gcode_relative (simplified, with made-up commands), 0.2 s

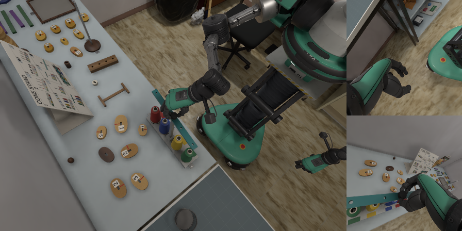R 614 -155 1057, 0 1 -100, 78 -63 -1, 18, tips 14 31 124, 24 64 125, 7 63 125, -10 41 58, -21 40 53. L 118 364 716, -33 8 -94, -91 24 33, 30, tips 15 -24 124, 24 -69 125, 7 -69 126, -10 -40 66, -22 -39 59. Base. Camera 835 40 1698, -31 -28 -91, -78 62 7

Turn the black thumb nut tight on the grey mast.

T1 G91 G1 X-0.5 Y0.2 Z0.1 A-0.5 B-0.2 C-7.4 S3.0
T1 M100 (index) 0.0 1.0 1.0
T1 M100 (ring) 0.1 0.6 -1.1
T2 G91 G1 X0.0 Y0.0 Z0.0 A0.0 B0.0 C0.0 S30.8
